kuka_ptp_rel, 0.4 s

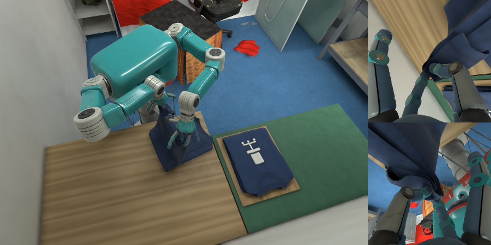R joints 113 55 -82 131 -57 63 115, 256 -68 260, -16 23 -96, -91 33 23, 0, tips 0 -5 121, 75 0 122, 0 7 125, -76 0 122. L joints 101 15 -70 74 -96 64 -119, 494 -159 260, 29 -46 -84, -86 26 -44, 0, tips 0 8 120, 75 0 122, 0 -4 124, -75 0 122. Torso joints 412. Base. Camera 760 -451 1132, -34 37 -86, 74 67 0

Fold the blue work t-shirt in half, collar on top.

R: PTP_REL {A1 -1.15, A2 6.15, A3 1.26, A4 4.36, A5 1.79, A6 0.80, A7 -1.76}
L: PTP_REL {A1 1.83, A2 -3.68, A3 -0.15, A4 -2.40, A5 -1.06, A6 -0.66, A7 2.13}
